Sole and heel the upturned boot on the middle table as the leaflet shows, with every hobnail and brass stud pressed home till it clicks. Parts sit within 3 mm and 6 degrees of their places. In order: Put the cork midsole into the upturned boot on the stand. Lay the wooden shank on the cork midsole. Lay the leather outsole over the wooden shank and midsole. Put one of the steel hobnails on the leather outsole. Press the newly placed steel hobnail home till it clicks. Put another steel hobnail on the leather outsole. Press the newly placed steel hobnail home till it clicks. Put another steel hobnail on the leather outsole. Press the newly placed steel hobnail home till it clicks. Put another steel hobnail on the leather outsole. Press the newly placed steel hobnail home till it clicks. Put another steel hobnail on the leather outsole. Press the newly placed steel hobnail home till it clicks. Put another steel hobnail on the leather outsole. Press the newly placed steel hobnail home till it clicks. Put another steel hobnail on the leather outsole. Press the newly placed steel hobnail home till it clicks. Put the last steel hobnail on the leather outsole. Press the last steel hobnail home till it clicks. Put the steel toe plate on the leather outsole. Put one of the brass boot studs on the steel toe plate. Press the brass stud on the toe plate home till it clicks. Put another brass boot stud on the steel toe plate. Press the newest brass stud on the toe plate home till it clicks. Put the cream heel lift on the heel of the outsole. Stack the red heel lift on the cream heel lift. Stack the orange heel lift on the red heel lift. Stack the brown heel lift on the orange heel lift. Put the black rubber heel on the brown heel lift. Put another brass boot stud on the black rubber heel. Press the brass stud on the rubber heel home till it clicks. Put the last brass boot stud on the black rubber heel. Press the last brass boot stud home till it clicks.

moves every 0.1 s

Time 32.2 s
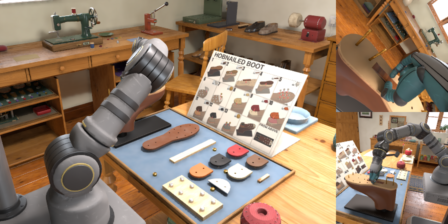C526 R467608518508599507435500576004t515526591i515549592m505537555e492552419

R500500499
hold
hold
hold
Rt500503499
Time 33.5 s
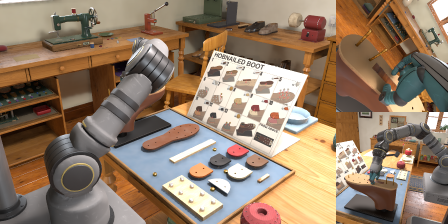C526 R467608518507599507435499576014t514520591i514558591m505537557e492552419

Rm500500505
Rm500500504
hold
Ri500499500
hold
Ri500498500
hold
Ri500498500
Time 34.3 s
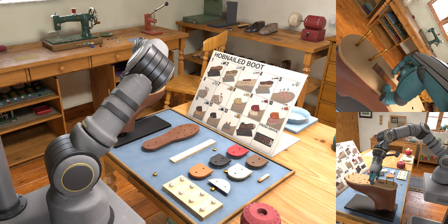C526 R467608518507599507435499576015t514520591i514559591m505537562e492552419

R501497499
R501488499
R501477499
R501469500e497496499
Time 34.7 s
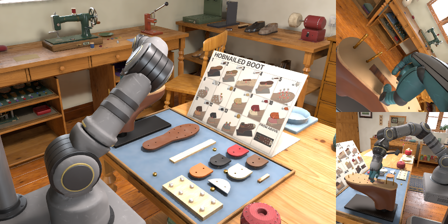C526 R467604518508599507435499576014t514521591i514558591m505537562e492552419

R500468500
R500476500
hold
hold
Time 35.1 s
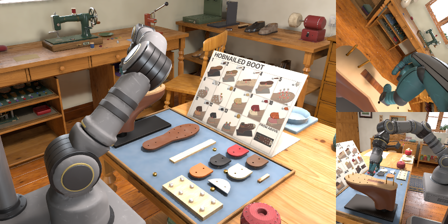C526 R467597518507599507435499576014t514521591i514558591m505537562e491551419

hold
R501499499
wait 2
Rt501498503i500503505m500500504
Rt501490510i500513512m499501517
